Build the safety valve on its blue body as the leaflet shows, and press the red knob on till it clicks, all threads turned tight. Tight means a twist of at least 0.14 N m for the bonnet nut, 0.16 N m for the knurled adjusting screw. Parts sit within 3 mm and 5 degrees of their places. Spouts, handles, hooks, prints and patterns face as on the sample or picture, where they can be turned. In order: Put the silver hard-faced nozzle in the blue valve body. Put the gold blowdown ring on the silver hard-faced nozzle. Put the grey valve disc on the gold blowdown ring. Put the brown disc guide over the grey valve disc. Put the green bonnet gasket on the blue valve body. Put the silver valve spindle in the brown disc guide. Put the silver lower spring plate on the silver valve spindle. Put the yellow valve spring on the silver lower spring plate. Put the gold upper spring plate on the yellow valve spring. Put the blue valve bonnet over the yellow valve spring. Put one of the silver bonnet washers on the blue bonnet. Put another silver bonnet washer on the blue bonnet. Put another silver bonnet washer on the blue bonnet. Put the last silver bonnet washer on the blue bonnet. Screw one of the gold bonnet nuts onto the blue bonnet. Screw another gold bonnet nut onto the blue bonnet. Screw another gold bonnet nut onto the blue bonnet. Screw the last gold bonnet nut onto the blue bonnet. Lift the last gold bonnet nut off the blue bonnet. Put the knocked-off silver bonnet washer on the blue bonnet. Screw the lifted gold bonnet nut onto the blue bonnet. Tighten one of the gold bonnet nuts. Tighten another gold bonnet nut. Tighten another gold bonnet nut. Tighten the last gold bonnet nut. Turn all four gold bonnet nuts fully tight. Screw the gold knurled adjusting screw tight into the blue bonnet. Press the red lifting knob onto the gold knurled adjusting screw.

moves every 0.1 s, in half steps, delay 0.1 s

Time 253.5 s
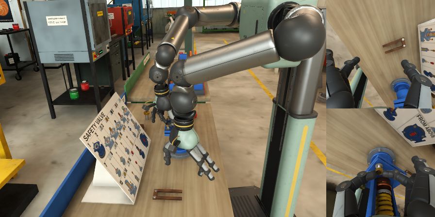C525 R498629488512599508442500581010t500483630i523578645m500511632r477584643e524525541 L511630416500600500414500551100t500560645i523398629m500442647r477399631e572527388

R503508503
R503506503
hold
hold
hold
hold
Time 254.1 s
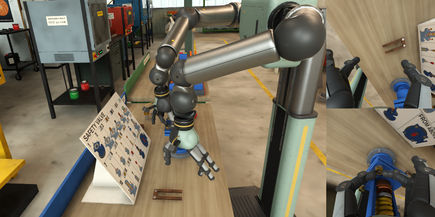C525 R497631488511599508442500581010t500483630i523578645m500511631r477584643e524527541 L511630416500600500414500551100t500560645i523398629m500442647r477399631e572527388

Rt500505497m500492495r500503498 L505482514500496500500
Rt500501499m500498499r500501500 L509466533500490500500
Rt500499500m500501500 L519460568500476500500
R501498504 L528462601501460499500e479486510
R490486510500504500500t500498500m500502500 L535470622504444499500e466488519
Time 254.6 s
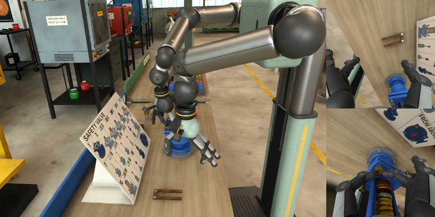C525 R497631488511599508441500581011t500483630i523578645m500511631r477584643e524527541 L514624426499600500408499539100t500560645i523398629m500442647r477399631e572525388

R477472519499510501500t500498500i500503499m500503500r500502499 L536478629504432499500
R454460542499526504500t500496499i500507497m500507500r500505497 L537486634504422499500
R442458564497542506500t500493499i500515492m500509499r500510493 L536492635506420500500
R455464586497554508500t500490500i500516491m500511499r500511492 L537500636506422500500e428504553
R481470596496560510500t500490500i500513491m500511499r500507495 L537506634506428500500
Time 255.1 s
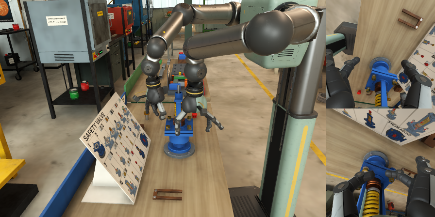C525 R487623499510599504462500593024t500477629i523588640m500519631r477591639e520523550 L523620461498600504403499474100t500560645i523398629m500442647r477399631e559525396

R525484592497564511500t500489502i500510492m500512500r500510492 L536516624506440500500
R567498577498564510500t500488507i500507494m500512505e484496616 L532524605503454500500e428510581
R587512550500556508500t500488511i500505496m500512509r500504496e494498575 L521528568501472501500e451506561
R590522527501544507500t500489514i500503497m500511513r500503497e498508538 L512528533501488501500
R569528508501528504500t500489510m500511512e497520517 L507518510
